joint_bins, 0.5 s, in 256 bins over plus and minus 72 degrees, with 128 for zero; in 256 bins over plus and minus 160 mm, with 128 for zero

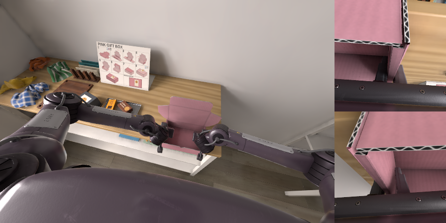R joints 52 39 -92 107 -50 -70 -44, 452 -134 895, 58 -16 -80, 8 99 -14, 18. L joints 62 39 -106 110 -30 -63 -51, 452 93 898, 61 0 -79, 2 100 1, 9. Torso joints 855. Base. Head 12 55. Camera 119 13 1555, 56 12 -82, 21 -98 0

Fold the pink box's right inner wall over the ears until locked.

129 128 124 126 134 129 125 34 128 128 129 128 127 128 128 0 127 128 128 128 128 128
